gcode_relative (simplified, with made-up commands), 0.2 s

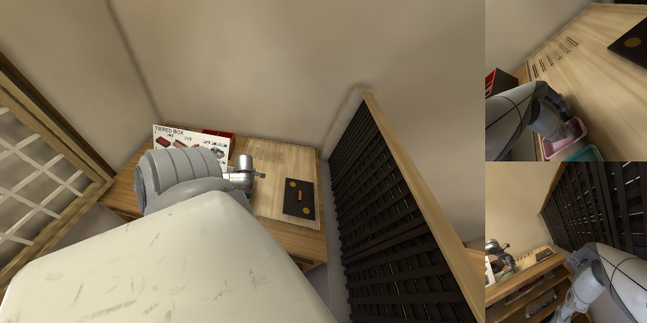R 138 -164 125, 0 85 -52, 99 8 14, 104, tips 9 -10 133, 25 112 135, 6 113 135, -11 113 131. L 325 495 32, -16 -18 -97, -63 -74 24, 14, tips 16 -36 134, 25 -66 135, 7 -66 135, -11 -44 71. Base. Head 64 48. Camera 84 73 764, 29 60 -75, 90 -43 0

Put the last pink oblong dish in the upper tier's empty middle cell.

T2 G91 G1 X0.0 Y0.0 Z0.0 A0.0 B0.0 C0.0 S11.5
T2 M100 (thumb) 0.6 -3.4 -0.4
T2 M100 (index) -0.2 1.7 0.1
T2 M100 (middle) 0.0 3.1 -1.0
